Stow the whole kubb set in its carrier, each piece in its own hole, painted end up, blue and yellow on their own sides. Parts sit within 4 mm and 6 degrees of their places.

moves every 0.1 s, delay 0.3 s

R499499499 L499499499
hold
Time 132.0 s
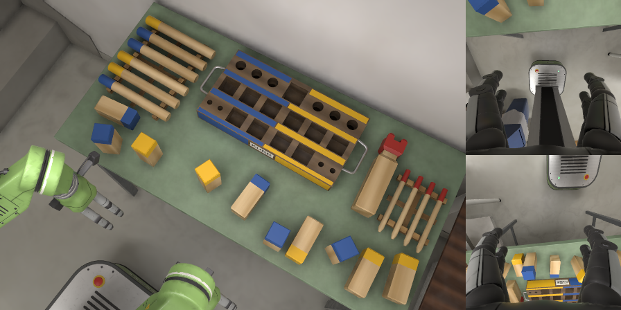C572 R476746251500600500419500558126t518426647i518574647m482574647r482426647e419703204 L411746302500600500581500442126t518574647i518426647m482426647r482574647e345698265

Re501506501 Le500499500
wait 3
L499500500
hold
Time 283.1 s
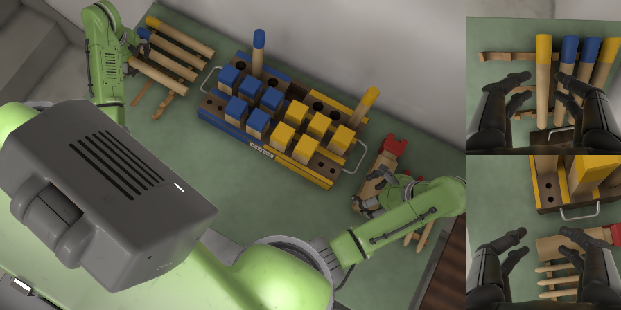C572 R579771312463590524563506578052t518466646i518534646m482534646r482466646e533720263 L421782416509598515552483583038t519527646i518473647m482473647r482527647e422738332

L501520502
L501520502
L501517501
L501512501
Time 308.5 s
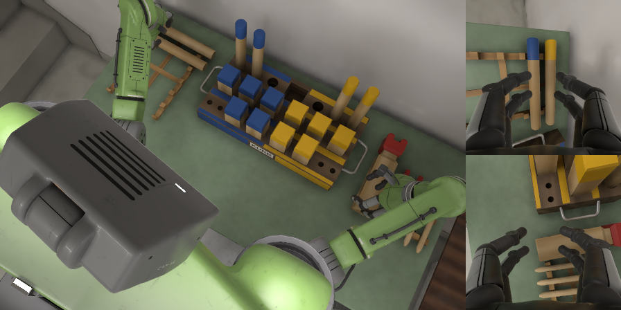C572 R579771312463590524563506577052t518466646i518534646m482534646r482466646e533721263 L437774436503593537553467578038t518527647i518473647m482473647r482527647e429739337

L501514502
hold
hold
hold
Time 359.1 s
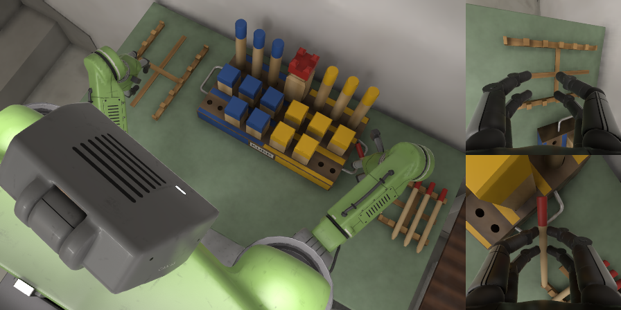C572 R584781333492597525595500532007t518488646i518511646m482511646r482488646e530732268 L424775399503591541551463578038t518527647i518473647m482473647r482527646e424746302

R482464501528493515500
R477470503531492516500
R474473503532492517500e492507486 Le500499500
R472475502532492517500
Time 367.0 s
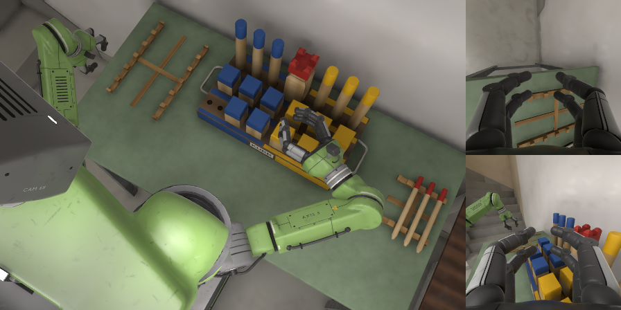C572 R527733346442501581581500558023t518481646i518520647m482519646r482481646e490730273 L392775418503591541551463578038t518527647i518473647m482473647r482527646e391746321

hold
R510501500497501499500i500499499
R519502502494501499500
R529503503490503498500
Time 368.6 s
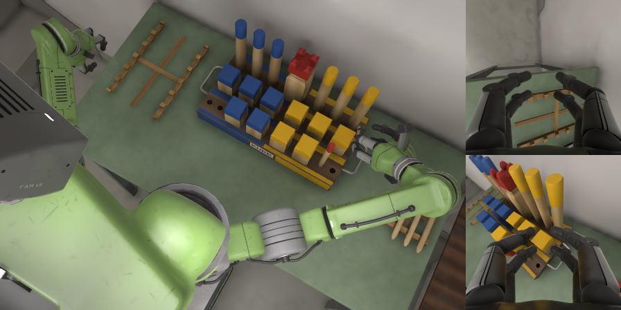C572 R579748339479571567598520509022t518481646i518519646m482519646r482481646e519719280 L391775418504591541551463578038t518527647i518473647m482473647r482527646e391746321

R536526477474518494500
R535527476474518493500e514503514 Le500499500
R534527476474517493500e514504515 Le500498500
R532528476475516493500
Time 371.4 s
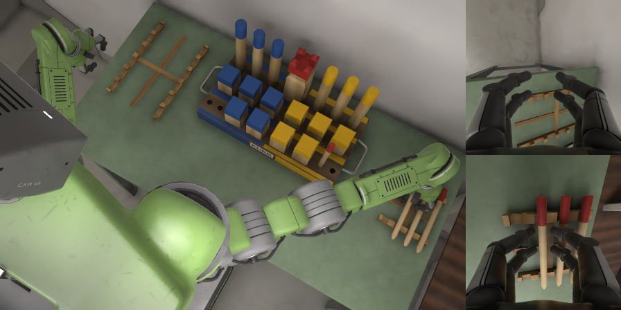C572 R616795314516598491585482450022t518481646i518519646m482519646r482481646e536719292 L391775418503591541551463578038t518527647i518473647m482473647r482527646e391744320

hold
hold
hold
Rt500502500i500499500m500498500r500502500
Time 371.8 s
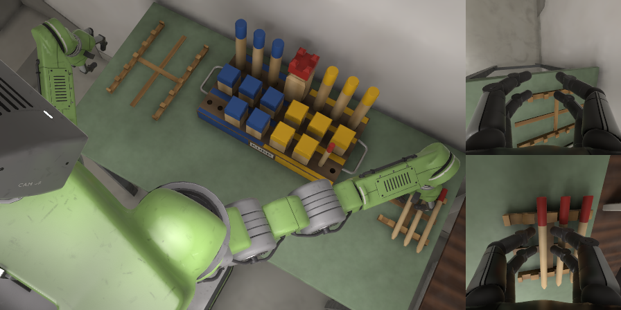C572 R616795314516598491585482450022t518481646i518519646m482519646r482481646e536720292 L392775418503591541551463578038t518527647i518473647m482473647r482527646e391744320

R499499500t500505500i500496500m500496500r500504500
Rr500504500
Rt500505500i500496500m500496500r500504500
Rt500505500i500496500m500496500r500504500
Rt500505500m500496500r500504500
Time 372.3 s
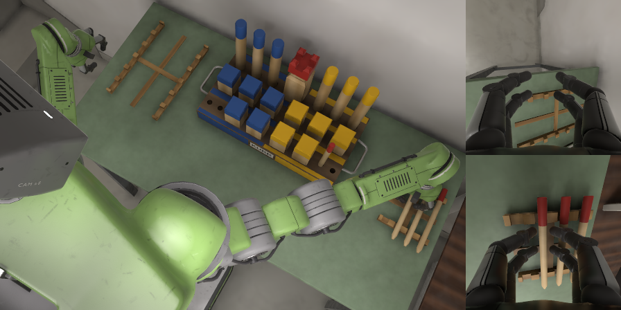C572 R616795314516598491585482450017t518484646i518517646m482517646r482483646e536719292 L392775418503591541551463578038t518527647i518473647m482473647r482527646e391744320

Rt500499500i500501500m500501500r500504500
Rt500505498i500495498m500494498r500505498
Rt500514494i500481492m500481492r500517492
Rt500522489i500470484m500470484r500528484
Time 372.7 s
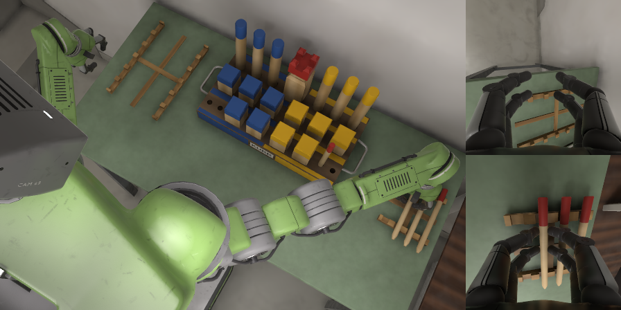C572 R616795314516598491585482450012t518487647i518515647m482515647r482487647e536719292 L391775418503591541551463578038t518527647i518473647m482473647r482527646e391744320

R499498500t500523487i500468481m500467481r500531481
R499490500i500469482m500469482r500531482
R498480500
R497469500502499500500
R495463501505498501500
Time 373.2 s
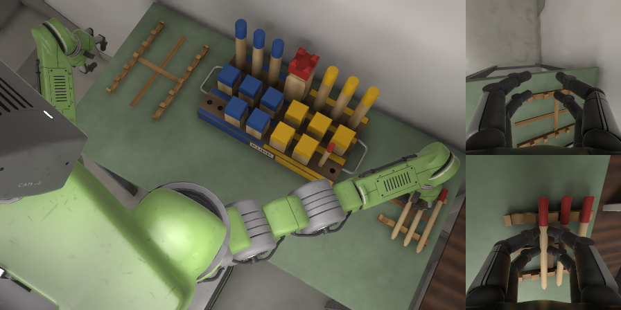C572 R616795314516598491585482450007t518489646i518513646m482512646r482489646e535719292 L392775418503591541551463578038t518527647i518473647m482473647r482527646e391744320

R489460503513495501500
R482462506521491501500
R475467507526488501500
R471472509529487500500
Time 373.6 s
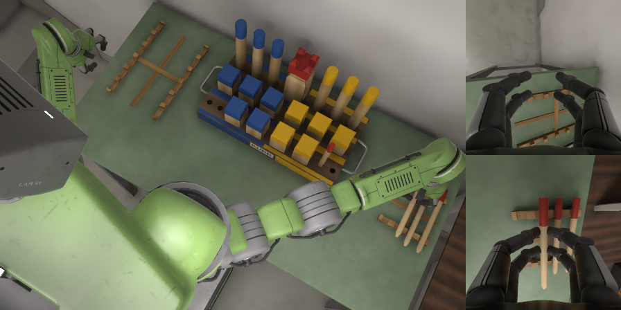C572 R616784315516599495586484451007t518489646i518513646m482512646r482489646e533719291 L392775418503591541551463578038t518527647i518473647m482473647r482527646e391744320

R468476509531487500500
R467477508532487499500e473516477
R465477508531487498500e473516480
R463477507531488498500e472515483
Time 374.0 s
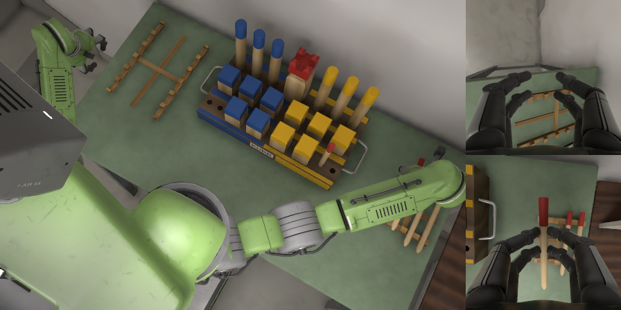C572 R605769320513592536593500464007t518490646i518513646m482512646r482489645e521724279 L391775418503591541551463578038t518527647i518473647m482473647r482527646e391744320

R462476507532488497500e473513486
R461477507532489497500e473513489
R460478507531489496500e473512492
R460479506531490496500e474512495
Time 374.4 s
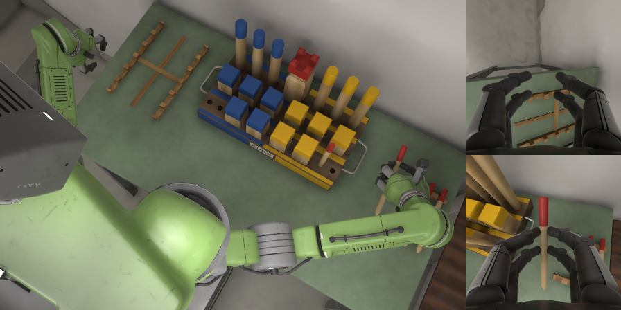C572 R590759324507568573598509483007t518490646i518513646m482512646r482489645e509730272 L392775418503591541551463578038t518527647i518473647m482473647r482527646e391744320

R461481506530491496500e476511497
R463486505528492496500e478511499
R469497504524493497500e483510500
R477508503519495498500e490510500
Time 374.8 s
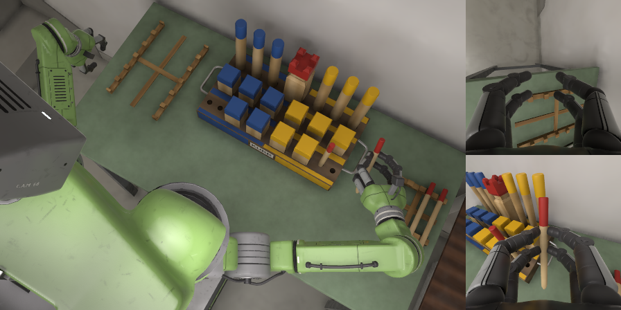C572 R576750327499536593600507499007t518490646i518513646m482512646r482489645e500734269 L391775418503591541551463578038t518527647i518473647m482473647r482527646e391744320

R487516501511497499500
R495517500
R499511499
hold
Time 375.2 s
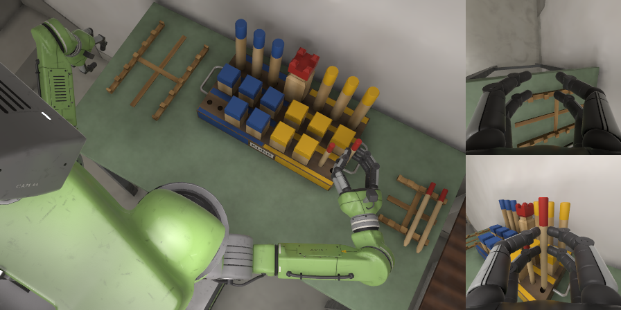C572 R563747329491503600600501509007t518490646i518513646m482512646r482489645e492738269 L391775418503591541551463578038t518527647i518473647m482473647r482527646e391744320

hold
hold
R499501500500500499500
R499503501501500499500
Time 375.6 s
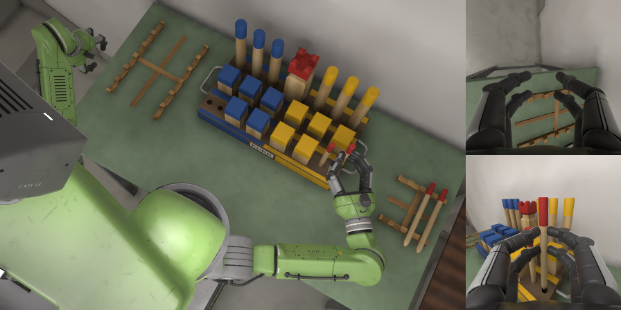C572 R562752329490500599599500510007t518490646i518513646m482512646r482489645e492740269 L391775418503591541551463578038t518527647i518473647m482473647r482527646e391744320

R499504501501500499500
R498504501501500499500
R498505500
R498505499
R499505499
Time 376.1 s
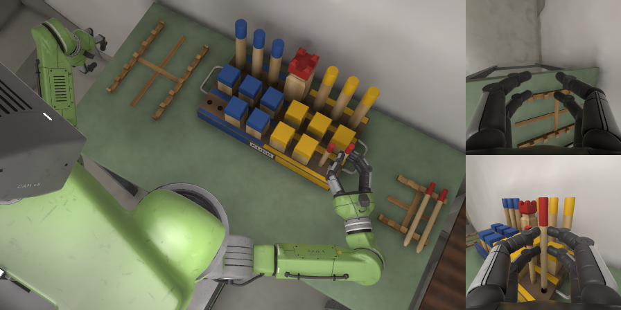C572 R562753330490499599599499510007t518490646i518513646m482512646r482489645e492740269 L391775418503591541551463578038t518527647i518473647m482473647r482527646e391744320

R499506499
R500509500
R500511500
R499512499
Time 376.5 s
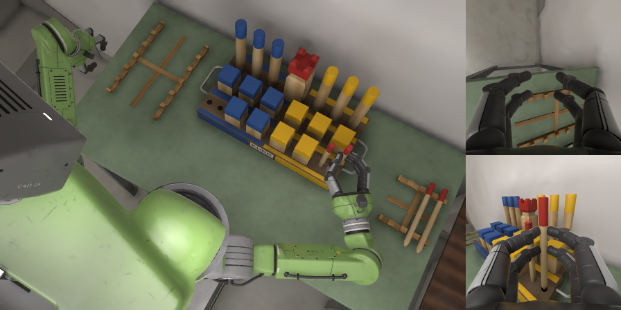C572 R561755330490499599599498510007t518490646i518513646m482512646r482489645e492741269 L391775418503591541551463578038t518527647i518473647m482473647r482527646e391744320

R499513499
R499512499
R499510500
R499508499
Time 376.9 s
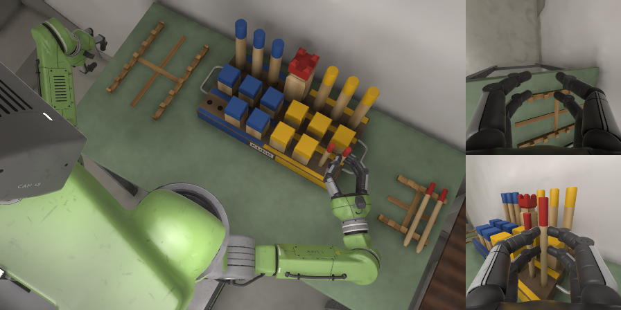C572 R561760330490499599599499510007t518490646i518513646m482512646r482489645e493741269 L391775418503591541551463578038t518527647i518473647m482473647r482527646e391744320

R499506499
hold
hold
hold
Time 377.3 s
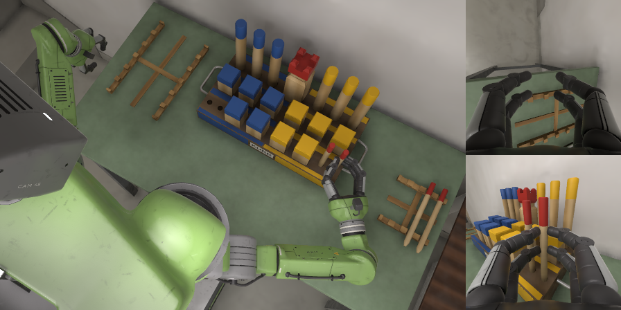C572 R561764330490499599599498510007t518490646i518513646m482512646r482489645e494742269 L391775418503591541551463578038t518527647i518473647m482473647r482527646e391744320

Rt500511495i500483492m500483492r500516493
R500500500t500501500i500499500m500499500r500501500
Rt500499500i500501500m500501500r500499500
Rt500499500i500501500m500501500r500499500
Rt500498499i500501499m500501499r500499499
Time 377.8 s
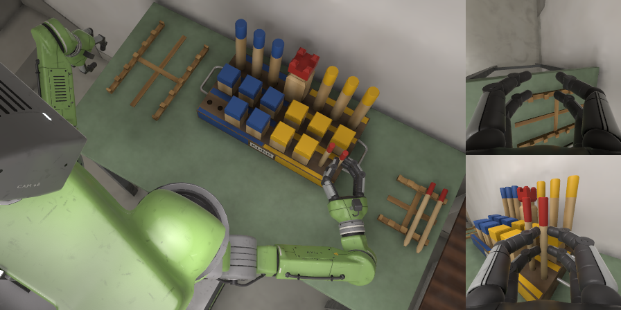C572 R561765330490499599599498510009t518488646i518513646m482513646r482488646e494742269 L391775418503591541551463578038t518527647i518473647m482473647r482527646e391744320

Rt500498499i500502499m500502499r500498499
Rt500494500i500505500m500505500r500495500
Rr500495501
Ri500502501
hold
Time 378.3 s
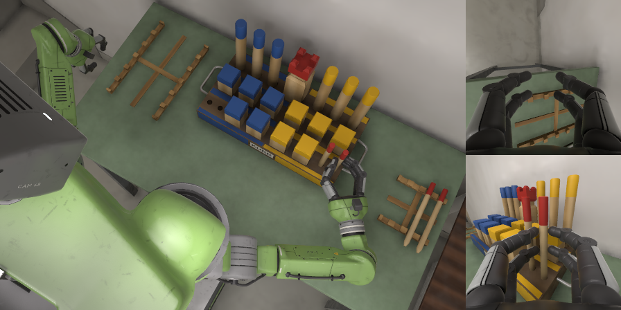C572 R561765330490499599599499510015t518485646i518516645m482515646r482485645e494742269 L391775418503591541551463578038t518527647i518473647m482473647r482527646e391744320

R500497494
R500494485
R503491475499500500500
R507489467497500501500
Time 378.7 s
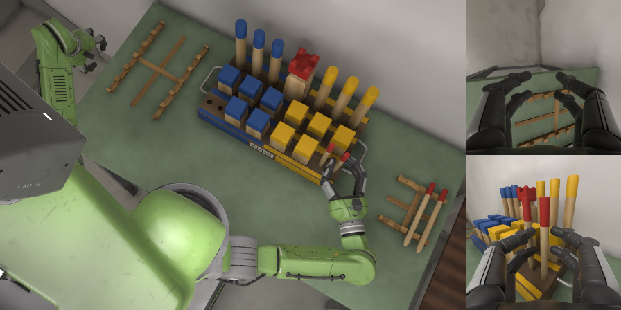C572 R561765330490499599599499510023t518481646i518519646m482519646r482481646e494742269 L391775418503591541551463578038t518527647i518473647m482473647r482527646e391744320

R517490466491501502500
R528495471482503504500
R537499480475504506500
R541502489471505507500
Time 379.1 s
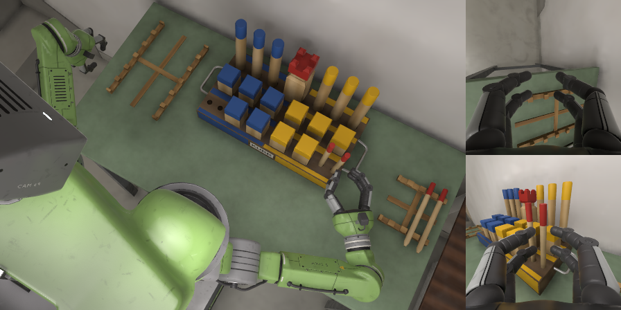C572 R565762317491505599600501509022t518481646i518519646m482519646r482481647e497740267 L391775418504591541551463578038t518527647i518473647m482473647r482527646e391744320

R542505495469507506500
R541506499469508505500
R540507501469510505500
R539507502468511504500
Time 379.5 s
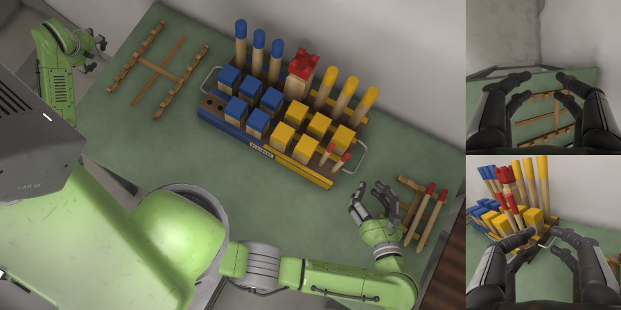C572 R582764311495542591599512500022t518481646i518519646m482519646r482481647e509734265 L392775418503591541551463578038t518527647i518473647m482473647r482527646e391744320

R538507503468511502500
R536507503469512501500
R534507504469513501500
R533507504468513500500
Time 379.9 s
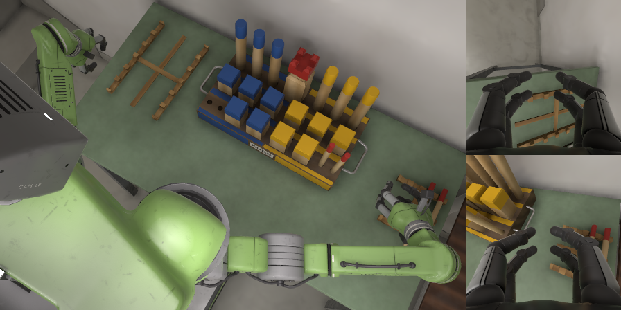C572 R597768311501573568598514483022t518481646i518519646m482519646r482481647e518729268 L392775418503591541551463578038t518527647i518473647m482473647r482527646e391744320

R531508503469513498500
R527510503470513497500
R522513502474512496500
R517518501479509496500
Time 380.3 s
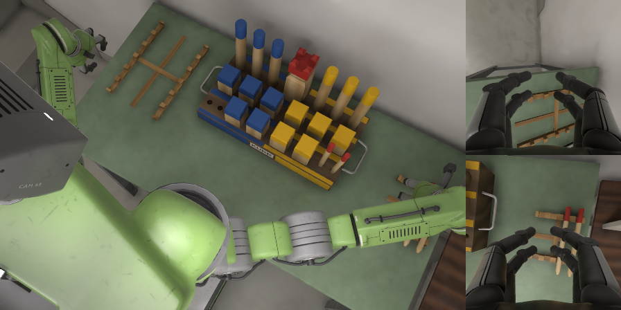C572 R612772312508595529593504462022t518481646i518519646m482519646r482481647e530721278 L392775418503591541551463578038t518527647i518473647m482473647r482527646e391744320

R511522499486505497500
R506522498493502498500
R501517498
R498509499
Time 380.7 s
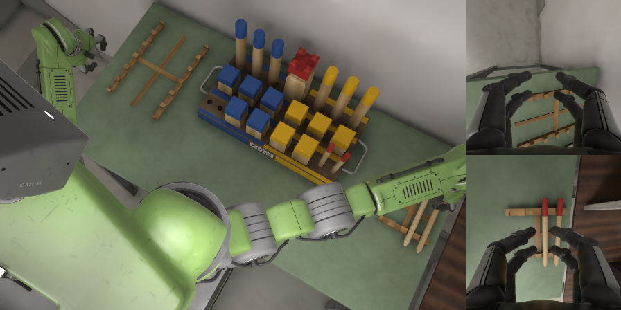C572 R622779311513599495586486451022t518481646i518519646m482519646r482481647e539714289 L392775418503591541551463578038t518527647i518473647m482473647r482527646e391744320

R498502500
hold
hold
hold
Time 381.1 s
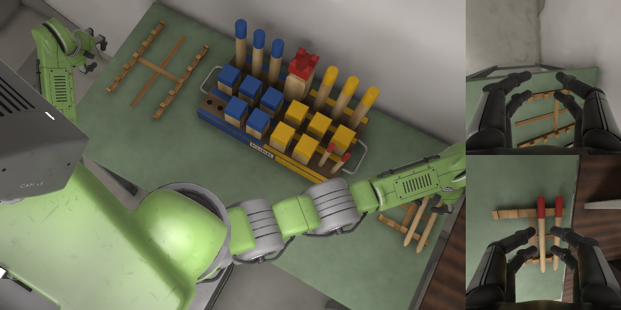C572 R623785310514599491585483450022t518481646i518519646m482519646r482481647e541713291 L392775418503591541551463578038t518527647i518473647m482473647r482527646e391744320

R500506500
R501514499500501499500
R501519499
R500519498
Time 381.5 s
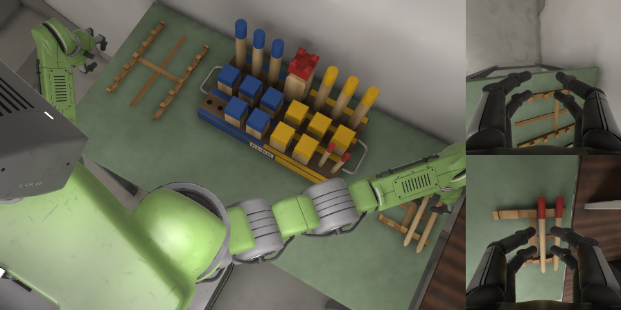C572 R623786311515599491585483450022t518481646i518519646m482519646r482481647e541713291 L392775418503591541551463578038t518527647i518473647m482473647r482527646e391744320

R500515499
R500510499
R500504499
hold
